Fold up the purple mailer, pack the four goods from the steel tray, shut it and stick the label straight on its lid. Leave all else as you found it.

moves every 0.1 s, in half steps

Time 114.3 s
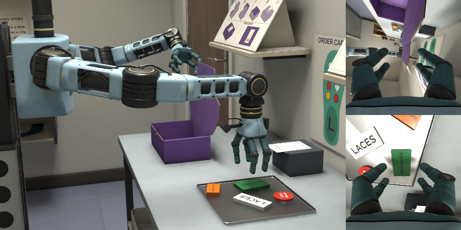C514 R552617561500600500463500593066t519459631i519541631m481541631r481458631e476556534 L515566686522540411594515530057t519536631i519462631m481461631r481538631e423563736

L534472491484524479500i500504500m500505500r500497500
Lt500498500i500504500r500496500
Lt500493499i500510499m500509499r500490499
L493498499t500498500i500503500m500504500r500497500
Lt500502500i500499500m500500501r500501500
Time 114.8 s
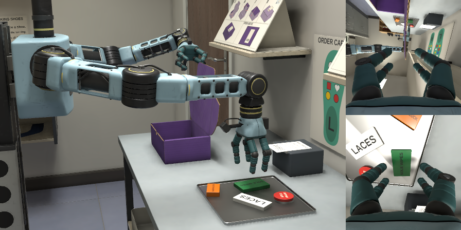C514 R552617561500600500463500593066t519459631i519541631m481541631r481458631e476556534 L518563685517534408597510522046t519531631i519469631m481468631r481531631e431563730

R493506499 Lm500497500
R493528496 Lm500498500
R491550494
R491562492
R491560492
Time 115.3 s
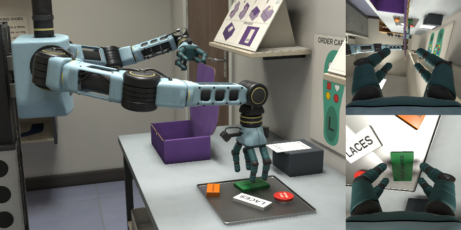C514 R552624560500600500463500593066t519459631i519541631m481541631r481458631e476558535 L518563684518534408597511522052t519534631i519466631m481466631r481534631e431563730

R491550492
R493540493
R493526496
hold
hold
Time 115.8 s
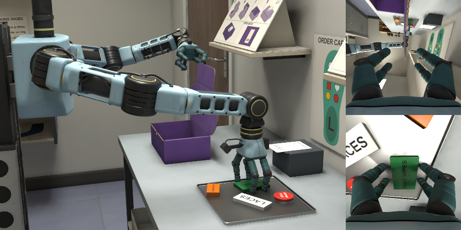C514 R552631559500600500463500593066t519459631i519541631m481541631r481458631e476561536 L518563685518534408597511522052t519534631i519466631m481466631r481534631e431563730

Rt500506500i500495500m500495500r500506500
Rt500512500i500488500m500489500r500512500
Rt500512500m500489500
Rt500501500i500498500m500498500r500502500
Rt500503499i500494499m500495499r500504499
Rt500507498i500489498m500489498r500510498
Rt500509498i500487497m500487497r500513497
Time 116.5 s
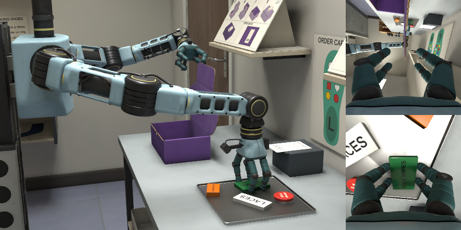C514 R552631559500600500463500593050t519467631i519534631m481534631r481467631e476561536 L518563685518534408597511522052t519534631i519466631m481466631r481534631e431563730

Rr500512498
Rm500488498r500511498
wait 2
R492472500
R489444503
R468416513
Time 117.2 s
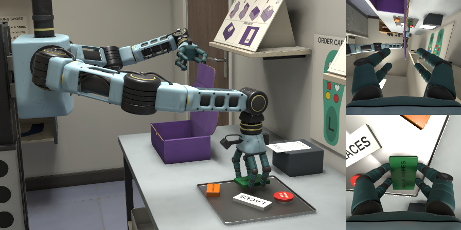C514 R551626559500600500463500593050t519468631i519533631m481533631r481467631e476560535 L519563685518534408597511522052t519534631i519466631m481466631r481534631e431563730

R439406525500502500500
R403414542500504500500
R376428555500506500500
R359438564501508501500
R356444569500508503500
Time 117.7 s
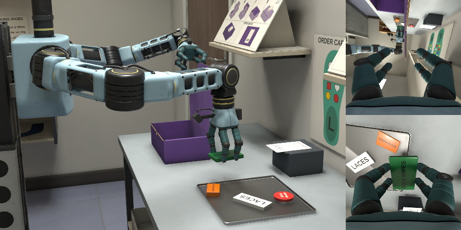C514 R531610568502600500467501594050t519468631i519533631m481533631r481467631e468554521 L518563684517534408597511522052t519534631i519466631m481466631r481534631e431563730

R371454586500508503500
R394468606500506503500
R422482631501506504500
R445492650501506504500e567502588
R458498663500508503500
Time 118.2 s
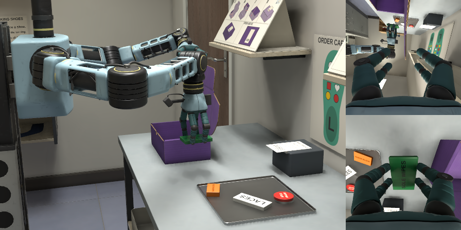C514 R514605591501600500471501596050t519468631i519533631m481533631r481467631e470553523 L518563684518534408597511522052t519534631i519466631m481466631r481534631e431563730

R465500664501506501500
R472504654501506501500
R482510642503506500500
R490514630
R494518623501506499500
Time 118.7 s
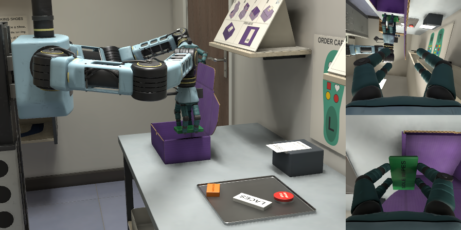C514 R510606621500600499475501597050t519468631i519533631m481533631r481467631e481554546 L518563685518534408597511522052t519534631i519466631m481466631r481534631e431563730

R497524615
R498536602501504499500
R501562571
R502590538
R500604511
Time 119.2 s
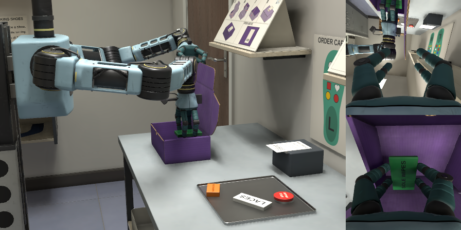C514 R510616637500600499477501597050t519468631i519533631m481533631r481467631e483558564 L518563685518534408597511522052t519534631i519466631m481466631r481534631e431563730

R500602500
R499584496
R499560496t500505500i500491499m500491499r500508499
R497534494t500502500i500497500m500497500r500503500
R496516496t500499500i500501500m500501500r500499500
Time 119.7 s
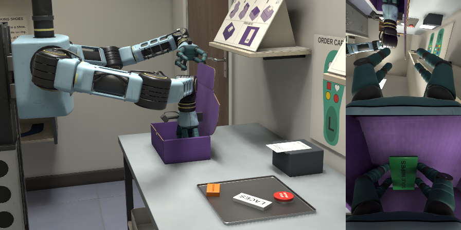C514 R510630637500600500477501597051t519467631i519534631m481534631r481467631e482564565 L518563685518534408597511522052t519534631i519466631m481466631r481534631e431563730

Rt500497500i500503500m500503500r500497500
R497502497t500495500i500505500m500505500r500495500
Rt500494500i500506500m500506500r500494500
Rt500496500i500503500m500503500r500496500
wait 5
R496500496
hold
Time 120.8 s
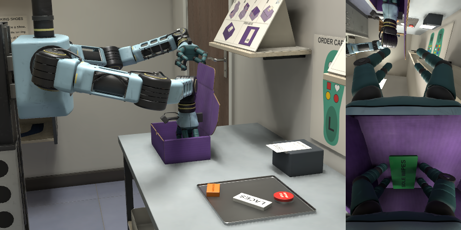C514 R510630637500600500477500597063t519460631i519540631m481540631r481461631e482565565 L518563685518534408597511522052t519534631i519466631m481466631r481534631e431563730

hold
hold
R497458497
R496414496
R493378496
R490372487500502500500t500501500i500499500m500499500r500501500
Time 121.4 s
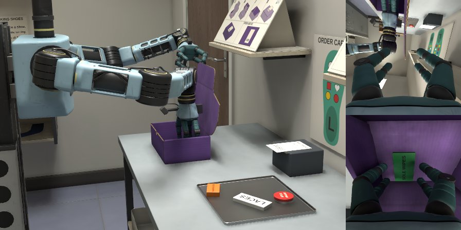C514 R510620637501600500477500597063t519460631i519540631m481540631r481461631e482560563 L518563685518534408597511522052t519534631i519466631m481466631r481534631e431563730

R491400446501512501500t500505500i500493500m500493500r500507500
R493434398501524501500i500495500m500495500r500504500
R493462359500534503500i500495500m500495500r500505500
R496474342499538501500t500501500i500499500m500499500r500501500
R504484336499540501500
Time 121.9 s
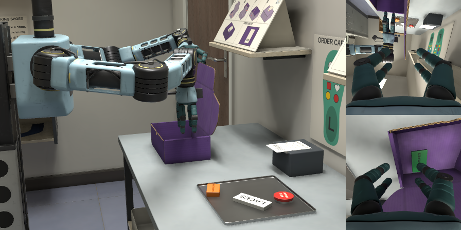C514 R510605619501600501492499600053t519465631i519534631m481534631r481466631e480555545 L518563685517534408597511522052t519534631i519466631m481466631r481534631e431563730

R513494336499540501500
R520500337499540501500
R524502336499540501500e444490409
R528504337499540501500
R532506341499540501500
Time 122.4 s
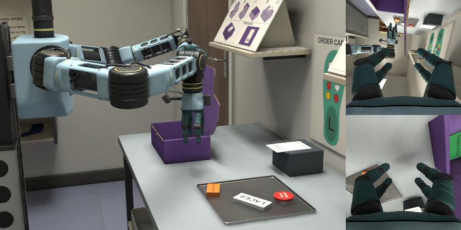C514 R514604587501600501519499598053t519465631i519534631m481534631r481466631e468553522 L518563685518534408597511522052t519534631i519466631m481466631r481534631e431563730

R548516351499540501500
R567526361499540501500
R582534368499540499500
R588538370499540499500
R589540372499540499500
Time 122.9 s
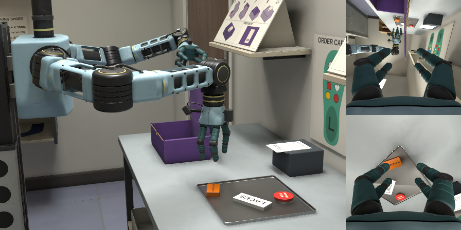C514 R528609559500600501545499589053t519465631i519534631m481534631r481466631e462553515 L518563685518534408597511522052t519534631i519466631m481466631r481534631e431563730

R589540372499540499500
R586540372499540499500
R581538380499538499500
R554528413497528497500
R526516453
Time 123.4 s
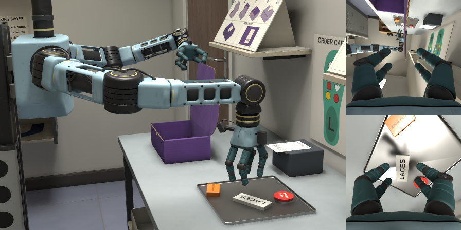C514 R546616535499600502567499574053t519465631i519534631m481534631r481466631e468556521 L519563684518534408597511522052t519534631i519466631m481466631r481534631e431563730

R505506483
hold
hold
hold
R496526501500500500500
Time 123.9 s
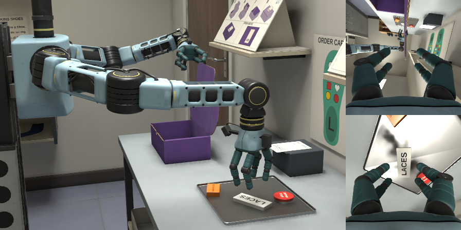C514 R548617532500600500569500572053t519465631i519534631m481534631r481466631e468556522 L518563684518534408597511522052t519534631i519466631m481466631r481534631e431563730

R496550501
R494564500
R494562500
R493550501
R493540501
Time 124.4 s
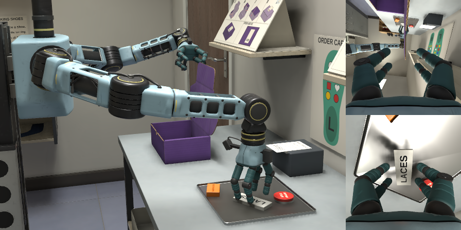C514 R548627532500600500569500572053t519465631i519534631m481534631r481466631e470560525 L518563684518534408597511522052t519534631i519466631m481466631r481534631e431563730

R493524501
hold
hold
Rt500506500i500494500m500494500r500506500
R492500503t500512500i500488500m500488500r500512500
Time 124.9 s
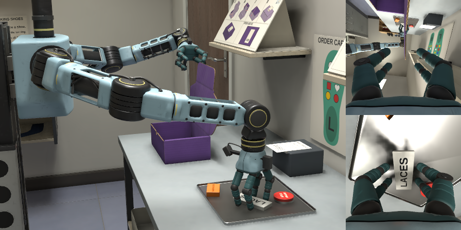C514 R548631532500600500569500572051t519466631i519533631m481533631r481467631e470561525 L518563684518534408597511522052t519534631i519466631m481466631r481534631e431563730

Rt500512500i500488500m500488500r500512500
Rt500502500i500497500m500497500r500503500
Rt500503499i500493498m500493498r500507498
Rt500507497i500488496m500488496r500512496
Rt500508498i500487496m500487496r500513496
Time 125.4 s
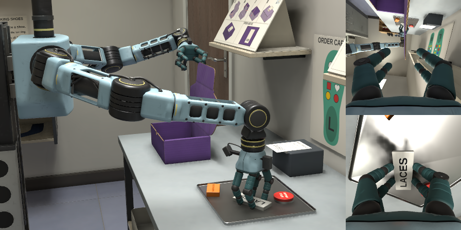C514 R548631532500600500569500572035t519474630i519526631m481525631r481474631e470561525 L518563684518534408597511522052t519534631i519466631m481466631r481534631e431563730

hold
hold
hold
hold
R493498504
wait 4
